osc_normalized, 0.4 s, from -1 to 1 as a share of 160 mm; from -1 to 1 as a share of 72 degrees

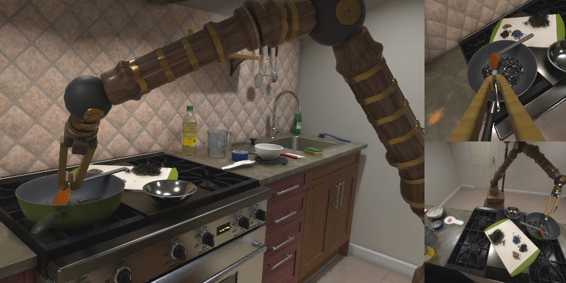R 905 550 155, 62 -24 -74, -51 -85 -15, 4. Camera 89 1079 453, 55 -81 -19, -82 -57 4

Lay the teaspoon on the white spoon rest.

[-0.008, -0.040, -0.018, 0.148, 0.001, 0.050, 1.00]
